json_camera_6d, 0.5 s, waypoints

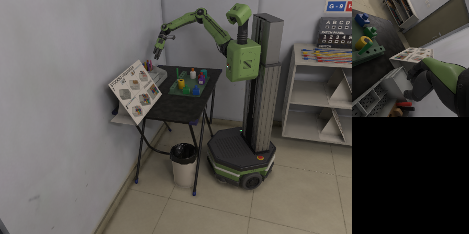R -144 -459 2095, -35 80 49, -12 48 -87, 29, tips 15 25 124, 24 69 125, 6 69 125, -10 40 66. Base. Camera 1628, -6 -85 -53
{"arm": {"position": [-0.144, -0.459, 2.095], "rotation": [0.929, 0.363, 0.074, -0.119, 0.482, -0.868], "gripper": 0.029, "thumb": [0.015, 0.025, 0.124], "index": [0.024, 0.069, 0.125], "middle": [0.006, 0.069, 0.125], "ring": [-0.010, 0.040, 0.066]}, "base": [0.000, 0.000, 0.000]}

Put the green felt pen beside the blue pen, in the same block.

{"arm": {"position": [-0.034, -0.413, 2.053], "rotation": [0.914, -0.057, 0.401, 0.394, 0.352, -0.849], "gripper": 0.029, "thumb": [0.015, 0.025, 0.124], "index": [0.024, 0.069, 0.125], "middle": [0.006, 0.069, 0.125], "ring": [-0.010, 0.040, 0.065]}, "base": [0.000, 0.000, 0.000]}
